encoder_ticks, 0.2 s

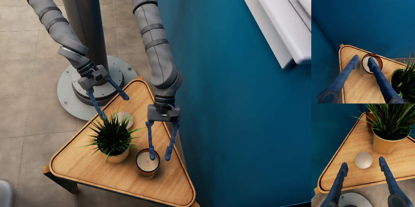R joints -6 -9 -15 77 17 -37 165, 477 8 552, 60 35 -72, 51 -86 0, 104. L joints 31 -12 13 39 25 -32 143, 726 94 611, 69 -27 -67, -36 -93 0, 31. Camera 906 -58 1317, -44 25 -86, 35 93 9
1983,1949,1876,2923,2240,1626,3925,104,2405,1917,2197,2494,2329,1685,3674,31

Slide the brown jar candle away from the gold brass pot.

1983,1949,1876,2923,2241,1626,3925,104,2461,1938,2181,2359,2372,1771,3609,31
